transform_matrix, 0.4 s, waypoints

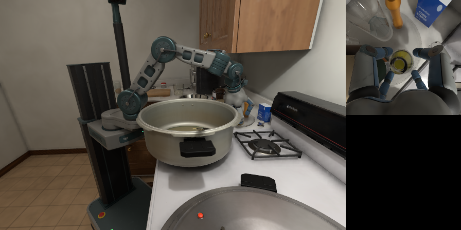R 552 423 967, 0 43 -90, 65 -69 -33, 75, tips 0 -48 157, 45 0 157, 0 46 157, -52 0 157. Camera 875 -348 1276, -67 65 -35, 71 71 -5
matrix: 0.763 0.646 -0.001 0.552 0.584 -0.689 0.429 0.423 0.276 -0.328 -0.903 0.967; gripper: 0.075; thumb: 0.000 -0.048 0.157; index: 0.045 0.000 0.157; middle: 0.000 0.046 0.157; ring: -0.052 0.000 0.157

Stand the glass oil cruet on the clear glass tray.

matrix: 0.763 0.646 -0.002 0.552 0.582 -0.687 0.435 0.422 0.280 -0.333 -0.901 0.969; gripper: 0.076; index: 0.048 0.000 0.157; middle: 0.000 0.048 0.157; ring: -0.047 0.000 0.157
